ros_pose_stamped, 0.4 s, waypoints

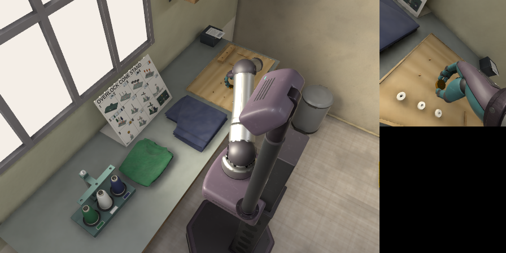R 368 -560 56, -1 0 -100, 100 -2 -1, 23, tips 15 27 124, 24 65 125, 6 66 125, -9 40 59, -21 40 54. Base. Camera -122 676 1363, 32 -51 -79, -84 -54 1
pose: {position: {x: 0.3678, y: -0.5601, z: 0.0556}, orientation: {x: -0.714, y: -0.701, z: 0.005, w: 0.002}}
gripper: {position: 0.0229}
thumb: {thumb_x: 0.0154, thumb_y: 0.0272, thumb_z: 0.1241}
index: {index_x: 0.0242, index_y: 0.0646, index_z: 0.1253}
middle: {middle_x: 0.0064, middle_y: 0.0655, middle_z: 0.1252}
ring: {ring_x: -0.0094, ring_y: 0.0400, ring_z: 0.0588}
little: {little_x: -0.0209, little_y: 0.0396, little_z: 0.0535}
base: {forward: 0.0000, left: 0.0000, turn_left: 0.000}

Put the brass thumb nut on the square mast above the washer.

pose: {position: {x: 0.3861, y: -0.4735, z: 0.1081}, orientation: {x: -0.685, y: -0.728, z: 0.002, w: 0.001}}
gripper: {position: 0.0082}
thumb: {thumb_x: 0.0168, thumb_y: 0.0407, thumb_z: 0.1201}
index: {index_x: 0.0230, index_y: 0.0572, index_z: 0.1233}
middle: {middle_x: 0.0064, middle_y: 0.0599, middle_z: 0.1228}
ring: {ring_x: -0.0094, ring_y: 0.0401, ring_z: 0.0575}
little: {little_x: -0.0210, little_y: 0.0408, little_z: 0.0519}
base: {forward: 0.0000, left: -0.0001, turn_left: 0.000}
